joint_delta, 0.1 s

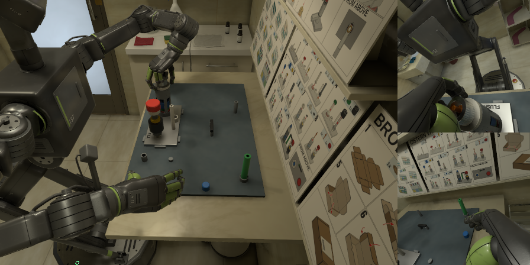R joints 74 98 -67 118 -48 41 -154, 402 -280 180, -1 82 -57, 100 1 -1, 96, tips 15 -12 123, 21 106 124, 4 106 125, -13 107 122, -28 104 102. L joints 106 45 -91 98 140 -101 -89, 359 167 161, 0 0 -100, 86 51 0, 58, tips 15 -9 125, 24 -83 126, 7 -79 126, -10 -40 66, -21 -39 60. Torso joints 342. Base. Camera 518 -675 674, -2 74 -67, 100 2 0

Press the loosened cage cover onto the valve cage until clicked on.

Rt500500500 L500500500500500500500492t500496500i500505500m500506500r500500500l500500500 B500500500
